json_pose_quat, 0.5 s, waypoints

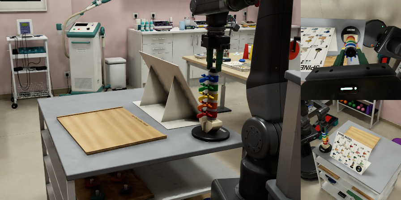R 460 54 273, 0 0 -100, -92 -40 0, 40. Base. Camera -787 415 528, 95 -9 -29, -10 -100 0
{"arm": {"position": [0.460, 0.054, 0.273], "rotation": [0.002, 0.838, -0.546, 0.000], "gripper": 0.040}, "base": [0.000, 0.000, 0.000]}

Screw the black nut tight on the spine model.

{"arm": {"rotation": [0.002, 0.837, -0.547, 0.000], "gripper": 0.000}}
